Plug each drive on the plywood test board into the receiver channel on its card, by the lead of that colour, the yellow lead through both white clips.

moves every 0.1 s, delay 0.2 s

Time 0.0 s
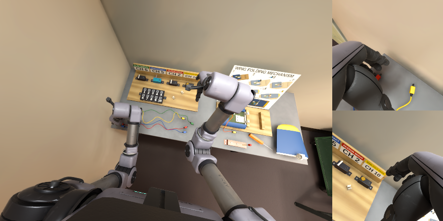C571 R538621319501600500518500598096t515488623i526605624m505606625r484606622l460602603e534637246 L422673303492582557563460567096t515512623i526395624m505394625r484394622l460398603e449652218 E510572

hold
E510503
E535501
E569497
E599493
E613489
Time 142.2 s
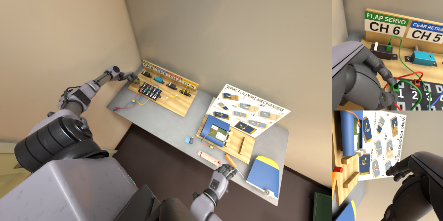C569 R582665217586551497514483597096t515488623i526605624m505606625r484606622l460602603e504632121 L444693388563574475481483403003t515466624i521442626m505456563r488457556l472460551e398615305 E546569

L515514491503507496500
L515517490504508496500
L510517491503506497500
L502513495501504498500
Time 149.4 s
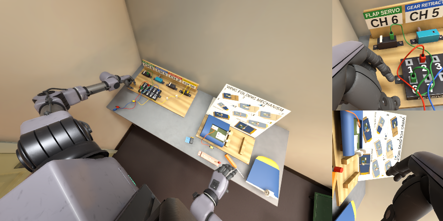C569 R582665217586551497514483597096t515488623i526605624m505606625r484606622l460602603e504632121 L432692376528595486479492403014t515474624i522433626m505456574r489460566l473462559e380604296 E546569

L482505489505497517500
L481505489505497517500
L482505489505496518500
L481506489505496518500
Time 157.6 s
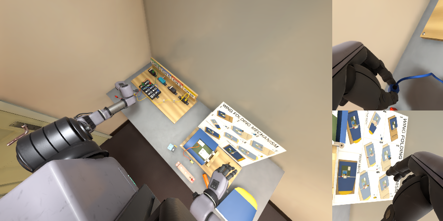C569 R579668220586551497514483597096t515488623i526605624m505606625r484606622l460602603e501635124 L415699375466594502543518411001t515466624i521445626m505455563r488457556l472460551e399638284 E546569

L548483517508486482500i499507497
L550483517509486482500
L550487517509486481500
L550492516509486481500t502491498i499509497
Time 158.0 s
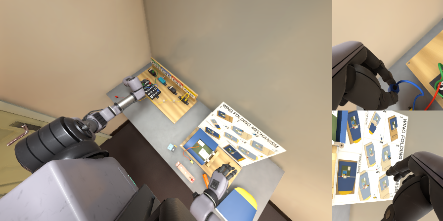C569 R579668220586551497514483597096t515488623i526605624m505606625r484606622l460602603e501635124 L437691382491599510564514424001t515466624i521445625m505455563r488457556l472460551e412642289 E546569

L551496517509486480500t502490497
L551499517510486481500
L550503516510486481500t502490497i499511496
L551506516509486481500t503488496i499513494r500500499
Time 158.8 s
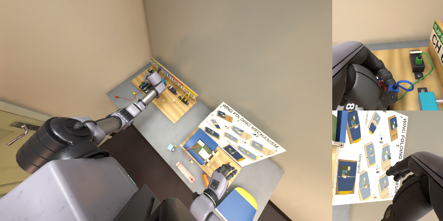C569 R579668220586551497514483597096t515488623i526605624m505606625r484606622l460602603e501635124 L479692396532586539589487456001t515465624i521445626m505455563r488457556l472460551e446645295 E546569

L511504504502497495500m500500499
L504501502501499498500t502489497i499512496
Lt501493498i499509497
Lm500500501
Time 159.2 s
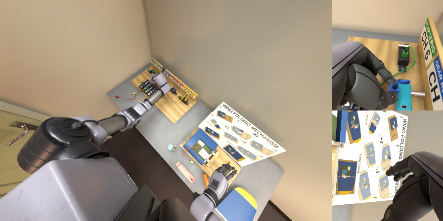C569 R579668220586551497514483597096t515488623i526605624m505606625r484606622l460602603e501635124 L486694399537581545590481461000t514465624i521445626m505455563r488457556l472459551e452643295 E546569

Lt502492498r500500501
hold
L499500500
L498500500
hold
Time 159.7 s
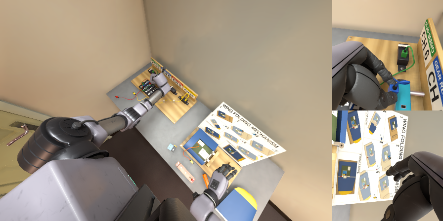C569 R579668220586551497514483597096t515488623i526605624m505606625r484606622l460602603e501635124 L486694399537581546590481461001t514466624i521445626m505455563r488457556l472459551e452643295 E546569

hold
hold
L503503501502501499500
L507506503504502498500
L511511504507503497500
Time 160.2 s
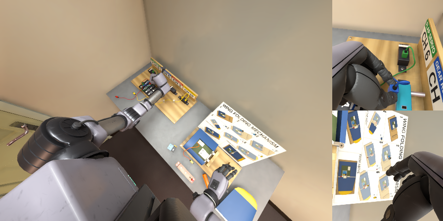C569 R579668220586551497514483597096t515488623i526605624m505606625r484606622l460602603e501635124 L485694399537581546590481461001t514466624i521445626m505455563r488457556l472459551e452644295 E546569

L515514505510504496500
L514516504509504497500t502490497i499510496
L510515503506503498500t502489497i499512495
L505510502t502490497i499510496m500500499r500500499
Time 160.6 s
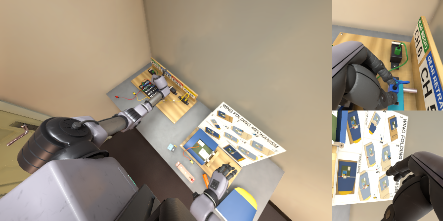C569 R579668220586551497514483597096t515488623i526605624m505606625r484606622l460602603e501635124 L491699401543573553587482454001t514466624i521445626m505455563r488457556l472459551e454644294 E546569

L502507500501500499500t502491498i499509497
hold
Lm500500501r500500501
hold
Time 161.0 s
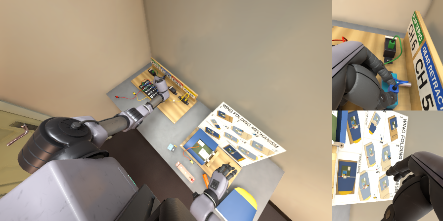C569 R579668220586551497514483597096t515488623i526605624m505606625r484606622l460602603e501635124 L492702401544571554586482453001t513466624i521445626m505455563r488457556l472459551e456643295 E546569

hold
L499501500500500499500
L499503501500501497500
L499504500500501497500
L499505500
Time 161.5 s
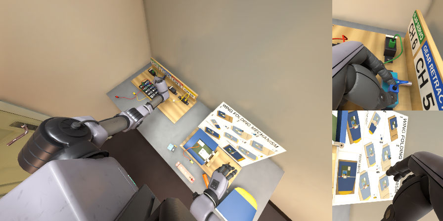C569 R579668220586551497514483597096t515488623i526605624m505606625r484606622l460602603e501635124 L492702401545571554586481453001t513466624i521445626m505455564r488457557l472459551e455643295 E546569

L500505499
L500505499
L500506499501500501500t502490497i499511496
L500507498t503488496i499513495r500500499
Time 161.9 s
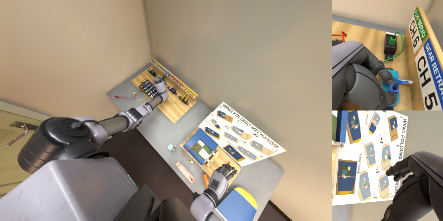C569 R579668220586551497514483597096t515488623i526605624m505606625r484606622l460602603e501635124 L492704401547570554585479452001t513466625i521445626m505455564r488457557l472459551e455643295 E546569

L500508498t503486496i499514495m500500499
L499509497500500501500t503484495i499515494
L499509497t503483494i499517492
L500510497500500501500t503481493i499519491
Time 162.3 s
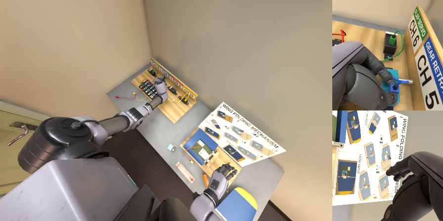C569 R579669220586551497514482597096t515488623i526605624m505606625r484606622l460602603e501635124 L492706402547569555585481452001t514466624i521446626m505455563r488457556l472459551e456643295 E546569

L500509497
hold
hold
L499506496
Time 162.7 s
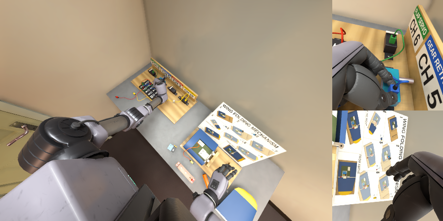C569 R579669221586551497514482597096t515488623i526605624m505606625r484606622l460602603e501635124 L492706402546569556585482451000t514466624i521446626m505455563r488457556l472459551e456643295 E546569

L499504497
L500502497498500500500
L500501497
L500501498
hold
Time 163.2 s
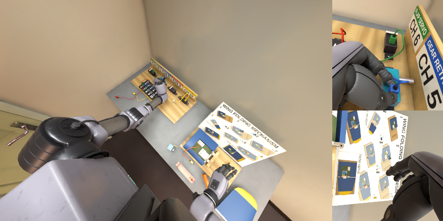C569 R579669220586551497514482597096t515488623i526605624m505606625r484606622l460602603e501635124 L492706402547569555585481452000t514466624i521446626m505455563r488457556l472459551e456643295 E546569

hold
Lt503483495i499516493m500500501r500500501l500501501
Lt502493498i500505497m500501505r500501504l500502503
Lt502504500i501492500m500501509r500502508l501503507
Lt501508500i501488500m500499508r500501507l500501506
Lt501509500i501488500m500500506r500501506l500501505
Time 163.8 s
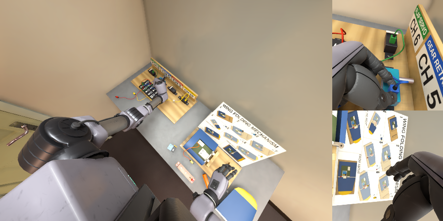C569 R579668220586551497514483597096t515488623i526605624m505606625r484606622l460602603e501635124 L492706401547570555585481452001t514466624i521443626m505456567r488458560l473462554e456643295 E546569

Lm500500504l500500503
Lt500502500r500501502
hold
L499500499
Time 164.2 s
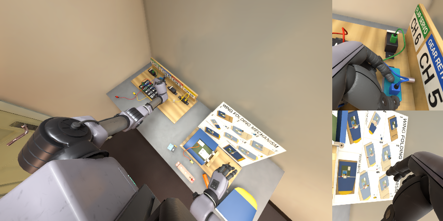C569 R579668220586551497514483597096t515488623i526605624m505606625r484606622l460602603e501635124 L492706401546570554585481452015t515474624i522433625m505456574r489460566l473462560e456643295 E546569

L499499499
L497495498
L495489496500500501500i500501500
L489482493499502503500
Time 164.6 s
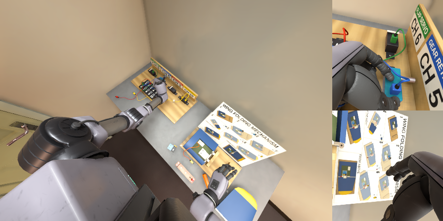C569 R579668220586551497514483597096t515488623i526605624m505606625r484606622l460602603e501635124 L492705401546570554585481452015t515474624i522432625m505456574r489460566l473462560e455644294 E546569

L481474489498505507500
L473469487498509512500
L467467486497512517500
L464471486496514519500
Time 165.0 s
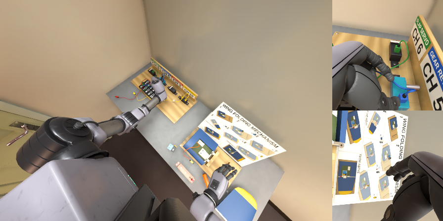C569 R579668220586551497514483597096t515488623i526605624m505606625r484606622l460602603e501635124 L483694395542577549583490445015t515474624i522433625m505456574r489460566l473462560e444647289 E546569

L460475486495516522500
L459484485495516523500
L457490484495517524500
L457496484495517523500
